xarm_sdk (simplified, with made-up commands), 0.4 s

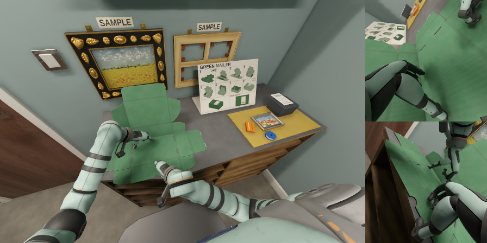R 319 -11 4, 14 5 -99, 93 34 15, 28, tips 13 11 91, 13 67 92, 5 36 62. L 488 48 18, 16 4 -99, -23 97 0, 61, tips 13 11 103, 13 -89 104, 6 -37 63. Base. Head -18 44. Camera 109 -26 564, 63 -22 -74, -31 -95 2
right.set_servo_cartesian([319.1, -11.3, 3.8, 171.6, 0.1, 110.0])
right.set_gripper_position(297)
right.move_thumb(13.3, 11.1, 90.8)
right.move_index(13.2, 67.4, 91.7)
right.move_middle(5.1, 36.4, 62.3)
left.set_servo_cartesian([488.2, 47.8, 18.0, 180.0, 9.5, -166.9])
left.set_gripper_position(643)
left.move_thumb(13.0, 10.6, 103.2)
left.move_index(12.8, -89.0, 103.8)
left.move_middle(5.5, -36.8, 62.9)
base.move(0.0, 0.0, 0.0)
head.move(-17.9, 43.7)

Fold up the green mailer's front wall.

right.set_servo_cartesian([326.6, -11.9, 0.1, 171.6, 0.0, 110.0])
right.set_gripper_position(296)
right.move_thumb(13.3, 10.8, 90.9)
right.move_index(13.1, 67.4, 91.7)
right.move_middle(5.9, 36.4, 62.4)
left.set_servo_cartesian([487.1, 47.7, -5.1, 180.3, 10.0, -166.8])
left.move_thumb(13.2, 10.9, 103.2)
left.move_index(13.0, -89.7, 103.9)
left.move_middle(5.2, -37.0, 63.1)
